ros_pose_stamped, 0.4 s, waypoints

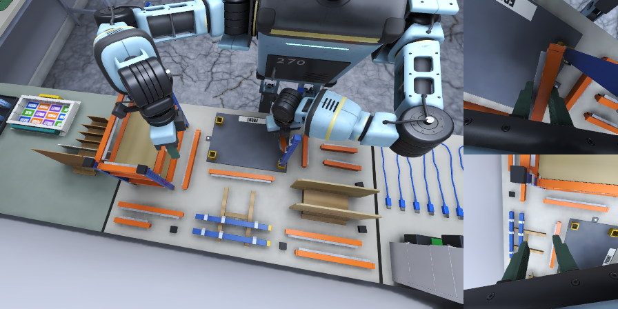R 498 -334 329, 21 0 -98, -91 -36 -19, 38. L 305 -38 96, -2 8 -100, -27 96 9, 25. Base. Camera 671 -127 834, -33 -10 -94, -18 98 -5
right_pose: {position: {x: 0.4981, y: -0.3343, z: 0.3290}, orientation: {x: -0.820, y: 0.563, z: -0.085, w: 0.060}}
right_gripper: {position: 0.0380}
left_pose: {position: {x: 0.3048, y: -0.0383, z: 0.0956}, orientation: {x: 0.135, y: -0.990, z: -0.043, w: 0.006}}
left_gripper: {position: 0.0249}
base: {forward: 0.0000, left: 0.0000, turn_left: 0.000}

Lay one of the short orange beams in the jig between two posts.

right_pose: {position: {x: 0.4980, y: -0.3344, z: 0.3290}, orientation: {x: -0.820, y: 0.563, z: -0.085, w: 0.060}}
left_pose: {position: {x: 0.3066, y: -0.0386, z: 0.0899}, orientation: {x: 0.135, y: -0.990, z: -0.042, w: 0.005}}
left_gripper: {position: 0.0003}
base: {forward: -0.0002, left: 0.0004, turn_left: 0.000}
